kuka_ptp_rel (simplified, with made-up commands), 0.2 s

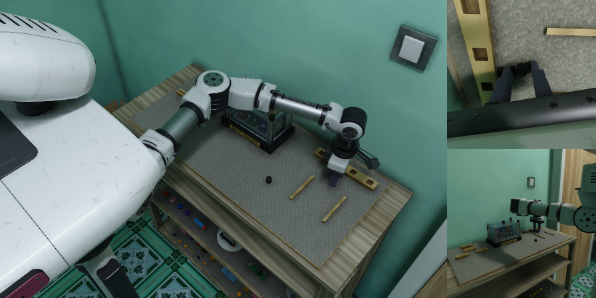R joints -18 93 95 86 -94 -85 8, 762 -238 25, -1 0 -100, -97 -25 1, 30. Torso joints 606. Base. Camera 65 -507 946, 45 48 -75, 70 -72 -4

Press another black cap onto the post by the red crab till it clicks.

PTP_REL {A1 0.04, A2 -0.06, A3 0.04, A4 -0.06, A5 0.01, A6 0.01, A7 0.02}
GRIP(0.0)
